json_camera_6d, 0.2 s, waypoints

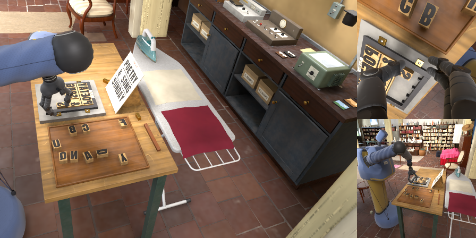R -580 -58 1418, -6 68 73, -66 52 -54, 54, tips 0 -39 176, 15 38 178, -15 38 179. Base. Camera 1917, 18 -74 -64
{"arm": {"position": [-0.580, -0.058, 1.418], "rotation": [0.745, 0.522, -0.416, -0.664, 0.520, -0.538], "gripper": 0.054, "thumb": [0.000, -0.039, 0.176], "index": [0.015, 0.038, 0.178], "middle": [-0.015, 0.038, 0.179]}, "base": [0.000, 0.000, 0.000]}

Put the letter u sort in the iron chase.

{"arm": {"position": [-0.560, 0.003, 1.353], "rotation": [0.981, 0.189, 0.041, -0.105, 0.698, -0.708], "gripper": 0.055, "thumb": [0.000, -0.040, 0.176], "index": [0.015, 0.037, 0.178], "middle": [-0.015, 0.038, 0.179]}, "base": [0.000, 0.000, 0.000]}
